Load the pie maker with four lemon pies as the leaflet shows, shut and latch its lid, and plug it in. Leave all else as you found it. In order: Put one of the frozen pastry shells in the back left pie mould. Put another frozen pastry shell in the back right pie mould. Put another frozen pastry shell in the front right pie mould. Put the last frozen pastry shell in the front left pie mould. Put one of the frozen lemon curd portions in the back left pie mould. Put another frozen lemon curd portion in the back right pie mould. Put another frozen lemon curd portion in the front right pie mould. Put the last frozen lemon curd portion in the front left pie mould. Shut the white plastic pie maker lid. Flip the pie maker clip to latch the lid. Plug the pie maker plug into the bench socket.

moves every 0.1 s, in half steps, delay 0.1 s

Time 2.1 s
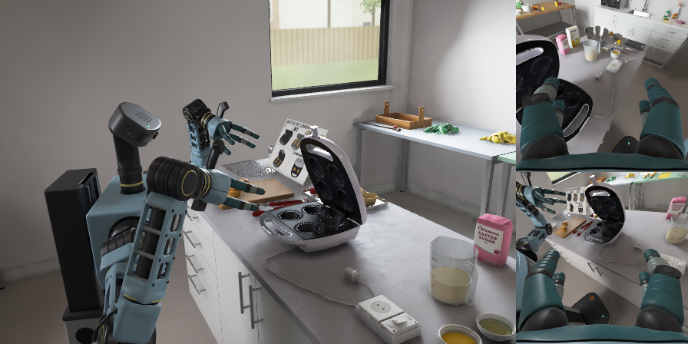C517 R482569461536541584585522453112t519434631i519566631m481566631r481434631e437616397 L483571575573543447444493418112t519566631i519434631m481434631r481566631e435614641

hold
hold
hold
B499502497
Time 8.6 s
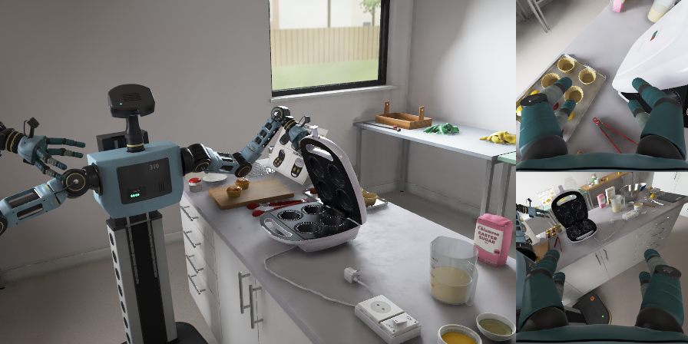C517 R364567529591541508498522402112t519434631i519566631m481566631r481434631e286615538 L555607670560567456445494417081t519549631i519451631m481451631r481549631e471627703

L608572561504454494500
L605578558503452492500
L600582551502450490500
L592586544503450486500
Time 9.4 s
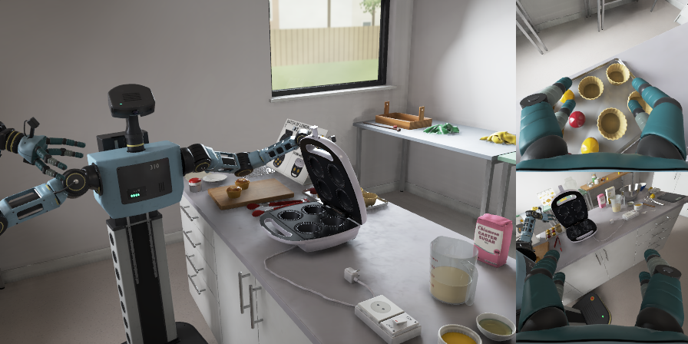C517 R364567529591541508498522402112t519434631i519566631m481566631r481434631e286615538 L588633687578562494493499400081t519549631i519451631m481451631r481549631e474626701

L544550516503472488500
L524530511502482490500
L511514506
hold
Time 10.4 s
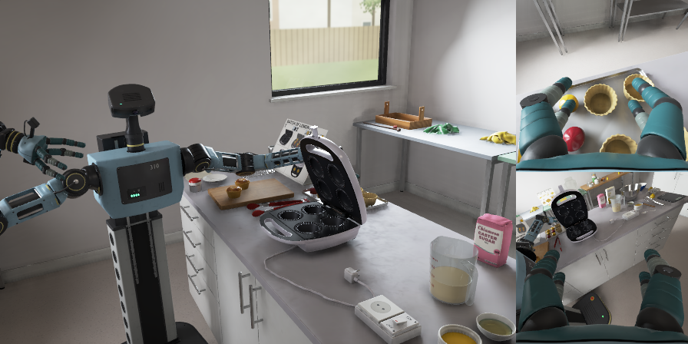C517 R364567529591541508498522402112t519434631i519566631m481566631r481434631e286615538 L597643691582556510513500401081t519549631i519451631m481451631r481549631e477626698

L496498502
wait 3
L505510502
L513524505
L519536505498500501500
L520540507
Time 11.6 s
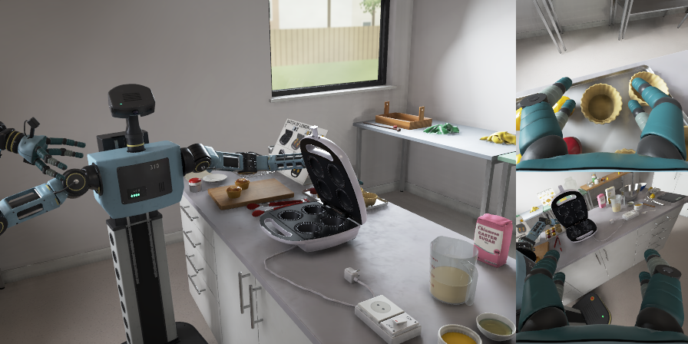C517 R364567529591541508498522402112t519434631i519566631m481566631r481434631e286615538 L602651692582556510513499401081t519549631i519451631m481451631r481549631e480625696

L509520501
L503510501
hold
hold
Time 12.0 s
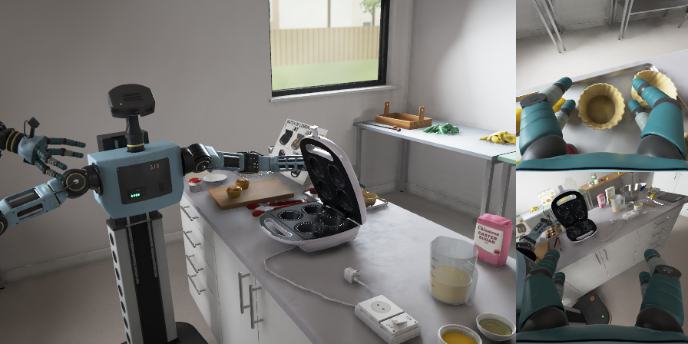C517 R364567529591541508498522402112t519434631i519566631m481566631r481434631e286615538 L603655692582556510513499401081t519549631i519451631m481451631r481549631e482624694

hold
hold
Lt500495500i500504500m500504500r500496500
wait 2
Lt500495500i500504500m500504500r500496500
Li500504500m500504500r500496500
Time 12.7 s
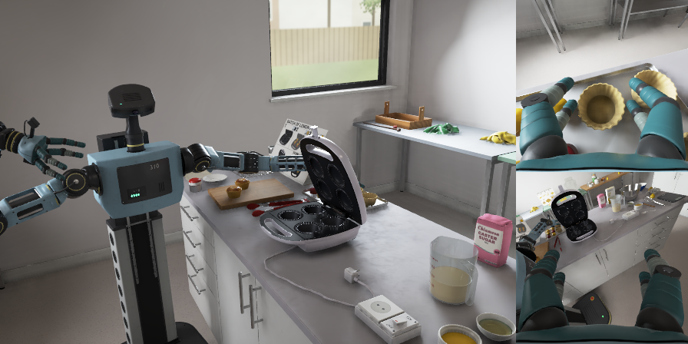C517 R364567529591541508498522402112t519434631i519566631m481566631r481434631e286615538 L603655692582556510513499401074t519544631i519454631m481454631r481546631e482624694

Li500504500m500504500r500496500
hold
Lt500496500i500507500m500508500r500492500
L498494501t500492499i500512499m500513499r500487499
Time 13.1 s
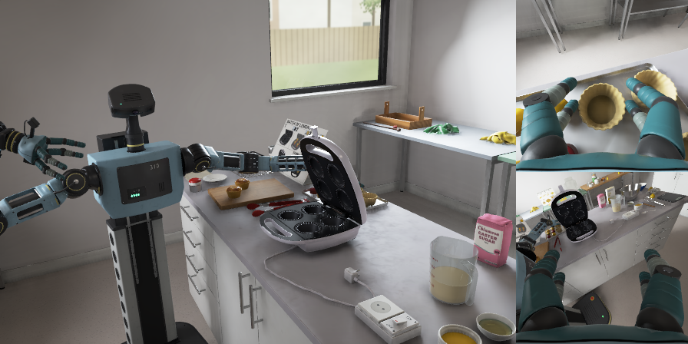C517 R364567529591541508498522402112t519434631i519566631m481566631r481434631e286615538 L603655692582556510513499401065t519540631i519459631m481457631r481543631e482624694

L498478501501498502500m500513499r500487499
L499460498501494502500t500504500i500496500m500502500r500498500
L502450490500482504500
L504448483499472507500m500502500r500498500
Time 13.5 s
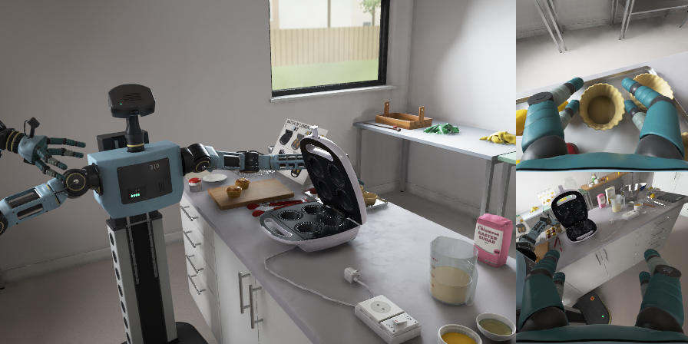C517 R364567529591541508498522402112t519434631i519566631m481566631r481434631e286615538 L603651692581557512514500401056t519537631i519465631m481458631r481542631e482623694

L507448475497462512500
L510448472497456512500r500497500
L509448475495454515500m500503500
L507448480497454512500r500496500
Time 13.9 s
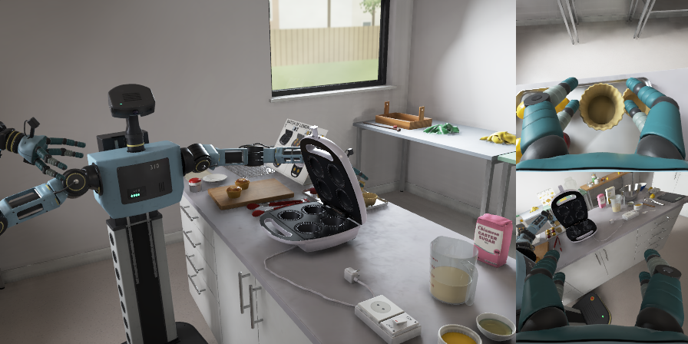C517 R364567529591541507498521402112t519434631i519566631m481566631r481434631e286615538 L605644688574562526534499406065t519541631i519460631m481458631r481542631e488614690

L503452488498460510500m500504500
L503460486497470508500
L501476487498482505500r500496500
L500488489
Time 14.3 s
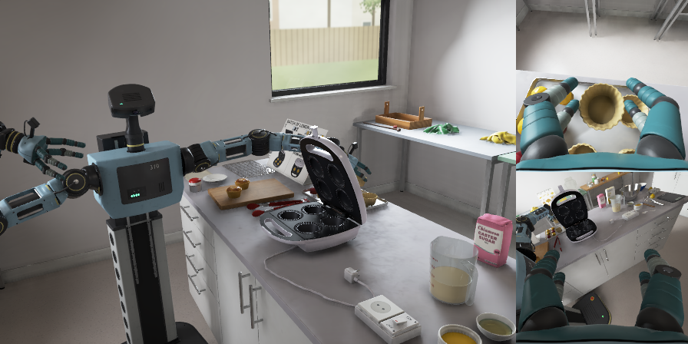C517 R364567529591541507498522402112t519434631i519566631m481566631r481434631e286615538 L606638686563566540553500415065t519541631i519460631m481458631r481542631e495596678

Lm500504499r500495499
Lm500505499
hold
Lm500505500r500495500
hold
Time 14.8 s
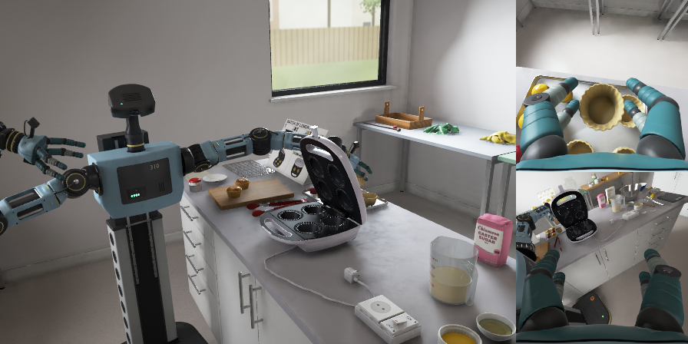C517 R364567529591541507498521402112t519434631i519566631m481566631r481434631e286615538 L606637685562567541555501416065t519541631i519460631m481459630r481541631e497594673

hold
L496496502
hold
L496496502m500505501
hold
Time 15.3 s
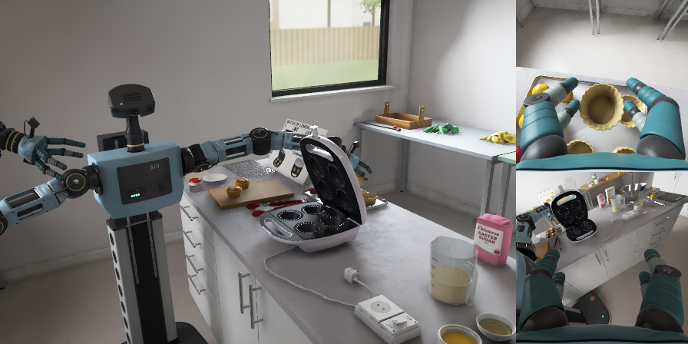C517 R364567529591541508498522402112t519434631i519566631m481566631r481434631e286615538 L606637685562567541555501416065t519541631i519460631m481459631r481541631e496594673

hold
hold
Le500492496
Lr500495501
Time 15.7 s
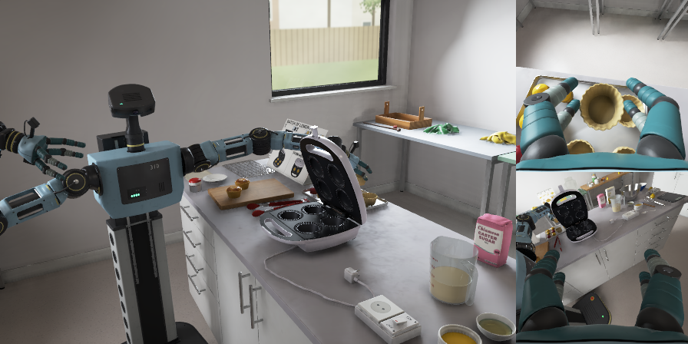C517 R364567529591541508498522402112t519434631i519566631m481566631r481434631e286615538 L606637685562567541555501416065t519541631i519460631m481460632r481541631e496594674

Le498480490
L490494502e492474501
L473492507501500497500e482470534
L451494508m500504499e467466562
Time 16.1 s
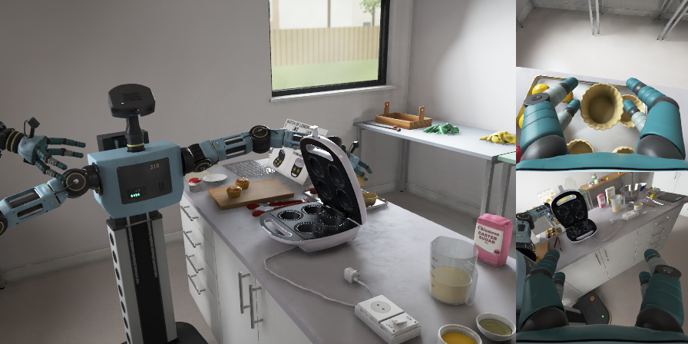C517 R364567529591541508498522402112t519434631i519566631m481566631r481434631e286615538 L606637685562567541555501416065t519541631i519460631m481460632r481540632e496591673

L430496510500500496500e455450573
L416500512500500496500r500496499
L399500519503498497500
L381500526503496497500
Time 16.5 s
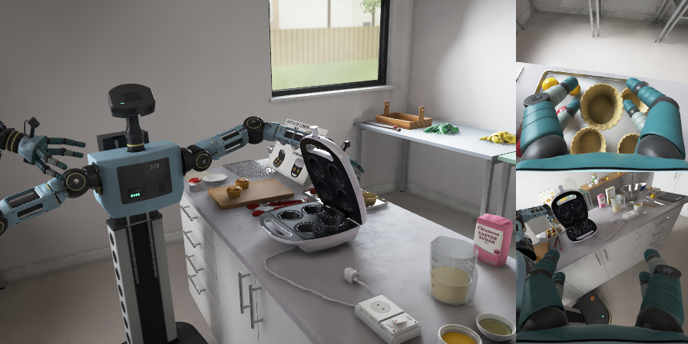C517 R364567529591541508498521402112t519434631i519566631m481566631r481434631e286615538 L596636686565564541554500416065t519541631i519460631m481460631r481540631e490583683

L365500529503494497500
L355500522503494497500e414414532
L352500510503492497500e416428527
L355500492503490497500m500503500
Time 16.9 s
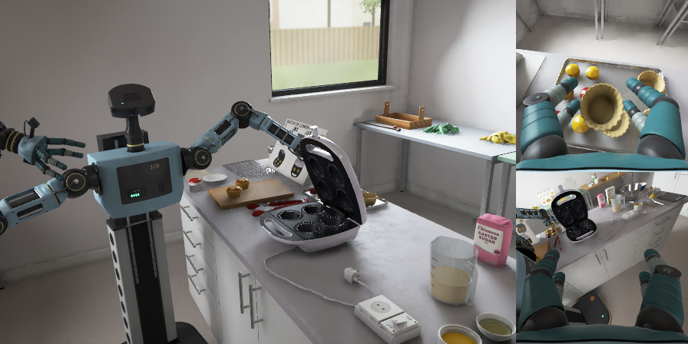C517 R364567529591541508498522402112t519434631i519566631m481566631r481434631e286615538 L575636689566561543555499417065t519541631i519460631m481460631r481540631e478567689

L358500478505488496500e433456517
L361500463505488496500r500497500e443482530
L369498451505488496500e455504538
L377496435505490496500e473502522
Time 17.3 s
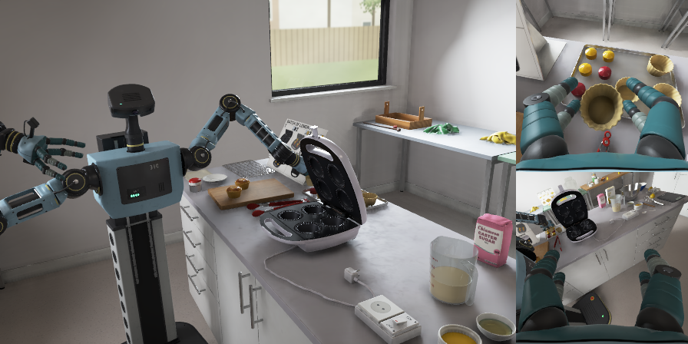C517 R364567529591541508498522402112t519434631i519566631m481566631r481434631e286614538 L552636686565558548560499420065t519541631i519459631m481460631r481540631e466560693

L391492418m500503501e492494501
L408490400502500499500
L423488385501506502500
L437488377501510502500m500503500
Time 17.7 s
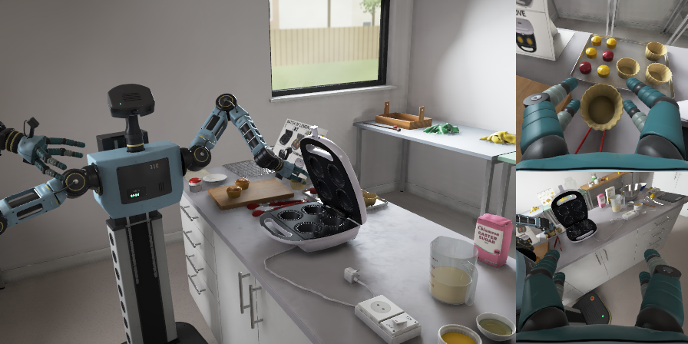C517 R363567529591541507498521402112t519434631i519566631m481566631r481434631e286614538 L535635672565557551562499422065t519541631i519459631m481460632r481540631e462560695

L450486371501516502500
L464486368501522502500
L477486364500528500500r500498501
L490486363500534500500
